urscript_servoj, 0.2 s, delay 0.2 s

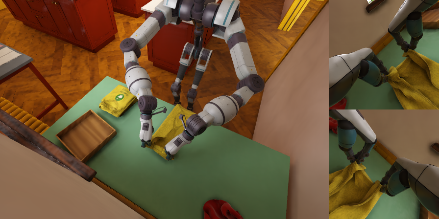R joints 95 13 -83 65 45 -50 44, 940 103 87, 11 4 -99, 94 33 12, 0, tips 21 46 154, 30 64 155, 6 62 155. L joints 83 41 -63 74 59 -48 11, 932 252 86, 11 -4 -99, -93 34 -12, 0, tips 22 -48 153, 31 -65 155, 6 -61 153. Torso joints 486. Base. Camera 1233 352 974, -51 -26 -82, -48 88 2
servoj([1.6654, 0.2343, -1.4567, 1.1378, 0.7936, -0.8672, 0.7628]) # right
rq_move(255) # right
set_thumb([0.021, 0.046, 0.154]) # right
set_index([0.030, 0.064, 0.155]) # right
set_middle([0.006, 0.062, 0.155]) # right
servoj([1.4506, 0.7090, -1.0909, 1.2997, 1.0307, -0.8375, 0.1973]) # left
rq_move(255) # left
set_thumb([0.022, -0.048, 0.153]) # left
set_index([0.031, -0.065, 0.155]) # left
set_middle([0.006, -0.061, 0.153]) # left
set_torso([0.486])
set_base([0.000, 0.000, 0.0000])

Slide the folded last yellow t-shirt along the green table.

servoj([1.6527, 0.3313, -1.4356, 1.3882, 0.6238, -0.9296, 0.9338]) # right
set_thumb([0.023, 0.068, 0.146]) # right
set_index([0.029, 0.048, 0.149]) # right
set_middle([0.007, 0.056, 0.152]) # right
servoj([1.4034, 0.8277, -1.0616, 1.5194, 0.9336, -0.7911, 0.3525]) # left
set_thumb([0.023, -0.068, 0.146]) # left
set_index([0.029, -0.049, 0.149]) # left
set_middle([0.007, -0.058, 0.151]) # left
set_base([0.000, 0.000, 0.0001])
